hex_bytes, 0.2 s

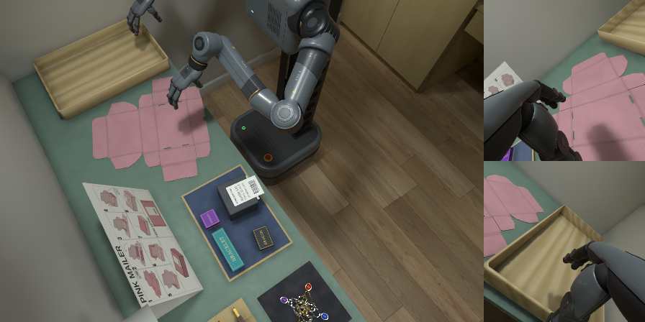R -410 1130 1205, 0 100 0, -82 0 -57, 96, tips 17 -13 122, 29 106 123, 6 107 125, -18 107 121. L -213 1078 815, 2 100 0, 83 -1 55, 96, tips 17 13 122, 29 -106 123, 6 -107 125, -18 -107 121. Base. Camera 2063, -1 90 45, 100 1 0

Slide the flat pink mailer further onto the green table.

8008008008008008000008008008008008008008008008008008008007A065483A7AA7AB8C2000800800800800800800800800800800800800800800800
